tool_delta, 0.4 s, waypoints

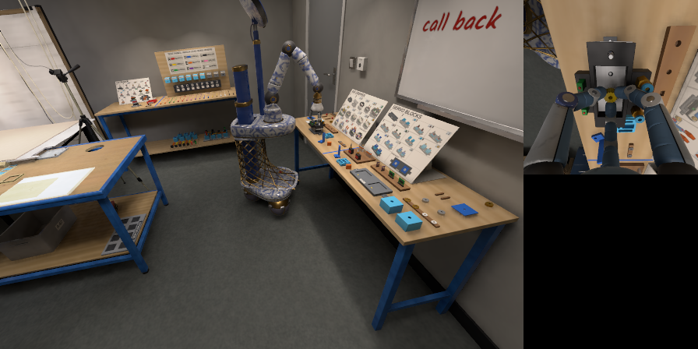R 366 598 1658, 0 100 1, 93 1 -36, 16, tips 0 -16 146, 13 7 147, -14 8 146. Base. Camera 1392, -5 53 85, 100 9 0

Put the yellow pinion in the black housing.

R500500500500500500507t500497500i504502500m497501500 B500500500
